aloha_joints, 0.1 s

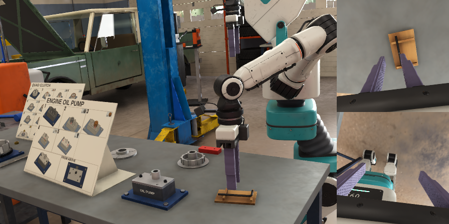R joints 157 31 -105 98 150 -104 68, 279 -122 341, 0 0 -100, 0 -100 0, 128. L joints 33 133 -62 100 -56 68 146, 182 640 67, 0 0 -100, -5 -100 0, 36. Torso joints 283. Base. Camera 21 1529 493, 34 -91 -24, -94 -32 -10
[0.581, 2.324, -1.090, 1.737, -0.982, 1.180, 2.550, 0.28, 2.748, 0.535, -1.824, 1.714, 2.613, -1.816, 1.180, 1.00, 0.283, 0.000, 0.000, 0.000]

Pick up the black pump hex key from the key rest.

[0.638, 2.369, -1.154, 1.822, -1.003, 1.155, 2.621, 0.28, 2.747, 0.536, -1.824, 1.714, 2.613, -1.815, 1.180, 1.00, 0.283, 0.000, 0.000, 0.000]
